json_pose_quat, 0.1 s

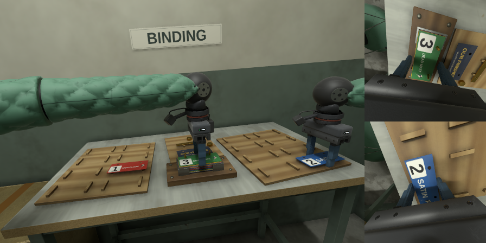R 500 -421 22, 0 0 -100, 99 -15 0, 55. L 635 -62 62, 0 0 -100, 97 -26 0, 65. Camera 201 147 331, 89 -33 -30, -37 -93 -7
{"right": {"position": [0.500, -0.421, 0.022], "rotation": [0.000, 0.758, 0.653, 0.001], "gripper": 0.055}, "left": {"position": [0.635, -0.062, 0.062], "rotation": [0.001, -0.792, -0.610, 0.001], "gripper": 0.065}}

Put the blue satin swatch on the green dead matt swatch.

{"right": {"position": [0.501, -0.419, 0.031], "rotation": [0.001, 0.758, 0.652, 0.000], "gripper": 0.052}, "left": {"position": [0.635, -0.061, 0.072]}}
